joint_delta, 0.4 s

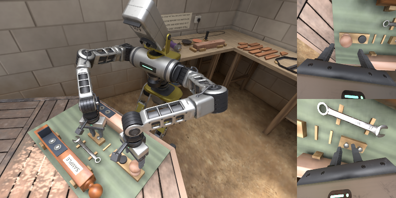R joints 102 6 -113 70 -70 74 -153, 503 -5 73, 0 0 -100, 52 -85 0, 30. L joints 117 42 -119 85 -69 83 27, 503 254 155, 0 0 -100, -17 -99 0, 74. Torso joints 324. Base. Camera 711 467 726, -60 -45 -66, -62 78 3

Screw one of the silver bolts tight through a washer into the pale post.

R483497492496489485507500 B500500500
